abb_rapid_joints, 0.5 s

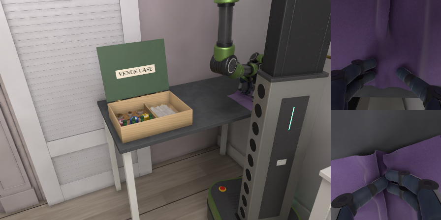R joints -9 3 73 41 -80 80, 439 -90 14, 0 0 -100, 19 -98 0, 0, tips 0 -6 141, 12 8 143, -12 8 143. L joints -55 -5 82 23 -42 144, 283 -120 17, 1 0 -100, 19 -98 0, 32, tips 0 25 146, 12 -24 147, -12 -24 147. Torso joints 788. Base. Camera -1005 656 715, 88 -12 -46, -16 -99 -4
T_ROB_R: MoveAbsJ [-9.4,2.5,73.4,40.6,-80.3,79.6], vmax, fine, tool0;
T_ROB_R: g_MoveTo 0.0;
T_ROB_R: Set_thumb [0.0,-6.1,141.1];
T_ROB_R: Set_index [11.5,7.7,143.2];
T_ROB_R: Set_middle [-11.5,7.9,143.2];
T_ROB_L: MoveAbsJ [-55.3,-5.1,82.3,22.8,-41.8,143.7], vmax, fine, tool0;
T_ROB_L: g_MoveTo 31.9;
T_ROB_L: Set_thumb [0.0,25.1,145.8];
T_ROB_L: Set_index [11.5,-23.8,146.8];
T_ROB_L: Set_middle [-11.5,-24.0,146.6];
Set_torso [787.9];
Set_base [0.0,0.0,0.0];

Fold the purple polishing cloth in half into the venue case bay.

T_ROB_R: MoveAbsJ [-9.3,2.6,73.2,40.6,-80.3,79.6], vmax, fine, tool0;
T_ROB_R: Set_thumb [0.0,-7.4,142.9];
T_ROB_R: Set_index [11.5,8.4,144.8];
T_ROB_R: Set_middle [-11.5,8.6,144.8];
T_ROB_L: MoveAbsJ [-55.2,-4.8,81.8,22.9,-41.9,143.5], vmax, fine, tool0;
T_ROB_L: g_MoveTo 41.2;
T_ROB_L: Set_thumb [0.0,30.2,146.8];
T_ROB_L: Set_index [11.5,-28.7,147.9];
T_ROB_L: Set_middle [-11.5,-28.7,148.0];
Set_base [-0.1,-0.2,0.0];
